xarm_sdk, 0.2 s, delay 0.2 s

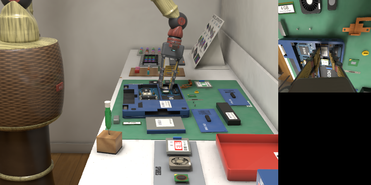R 622 188 40, -13 -25 -96, 95 26 -20, 31. Base. Camera 939 -1521 511, -24 93 -28, 97 25 -1
arm.set_servo_cartesian([621.8, 188.5, 40.4, -168.4, 11.5, 107.7])
arm.set_gripper_position(200)
base.move(0.0, 0.0, 0.0)

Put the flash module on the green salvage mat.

arm.set_servo_cartesian([621.7, 188.2, 38.0, -168.7, 11.7, 107.7])
arm.set_gripper_position(143)
